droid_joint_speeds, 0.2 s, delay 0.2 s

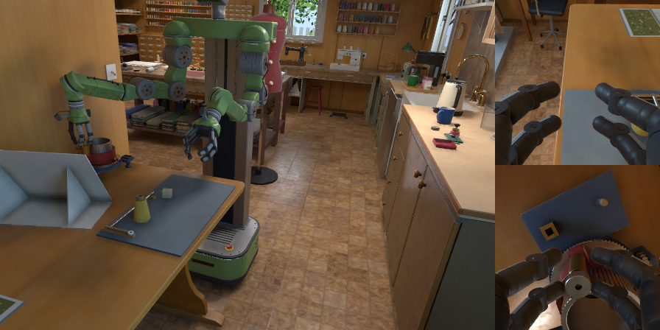R joints 26 12 75 20 51 -136 136, 540 -420 178, 0 0 -100, -36 -93 0, 25, tips 18 -21 146, 18 20 146, -18 21 146, -18 -20 146. L joints 0 -21 84 55 20 -74 111, 682 194 277, 82 0 -57, 0 -100 0, 32, tips 18 23 147, 18 -24 147, -18 -24 146, -18 24 147. Torso joints 687. Base. Camera 1635 678 706, -87 -27 -40, -32 95 5

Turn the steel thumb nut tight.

[0.01, -0.15, 0.05, 0.16, 0.06, -0.09, -0.51, 0.79, 0.000, 0.000, 0.000, 0.000, 0.000, 0.000, 0.000, 0.000, 0.000, 0.000, 0.000, 0.000, 0.00, 0.01, 0.00, -0.01, 0.00, 0.00, 0.00, 0.75, 0.000, 0.000, 0.000, 0.000, 0.000, 0.000, 0.000, 0.000, 0.000, 0.000, 0.000, 0.000, 0.000, 0.000, 0.000, 0.00]
